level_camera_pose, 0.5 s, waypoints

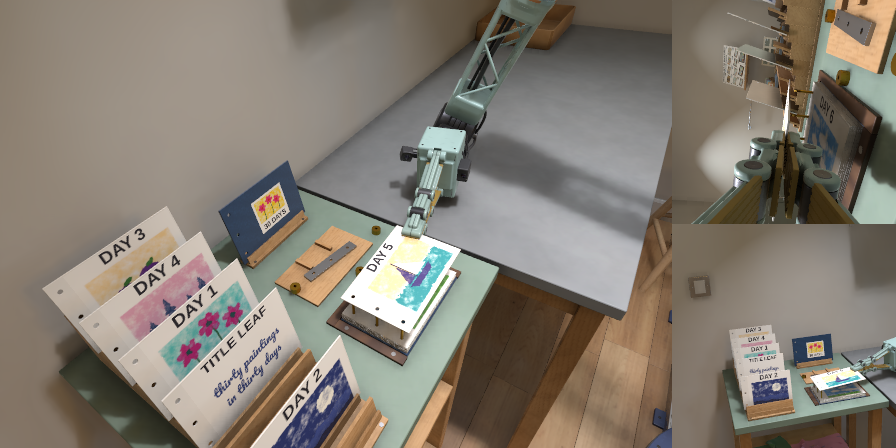R 103 500 545, -40 8 -91, 5 100 7, 1. Base. Camera 574, -5 66 75, 100 7 0
R526625386460508409505600507001 B500500500

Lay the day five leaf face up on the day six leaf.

R526627387461508408505600507000
